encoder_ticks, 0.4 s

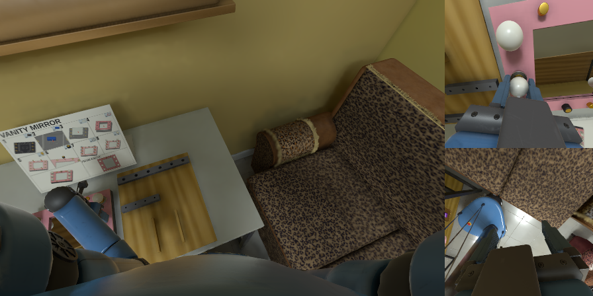R joints 99 -8 117 0 -109 -76, 32 -511 117, 0 0 -100, -40 -92 0, 94. L joints 54 -3 104 0 -101 131, 277 485 73, 0 0 -100, -9 100 0, 37. Torso joints 772. Base. Camera 100 3 884, 54 3 -84, 5 -100 0
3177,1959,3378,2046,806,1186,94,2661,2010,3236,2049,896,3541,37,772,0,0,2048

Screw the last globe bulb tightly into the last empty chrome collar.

3177,1958,3379,2046,806,1186,94,2662,2013,3232,2048,897,2983,31,772,0,0,2048
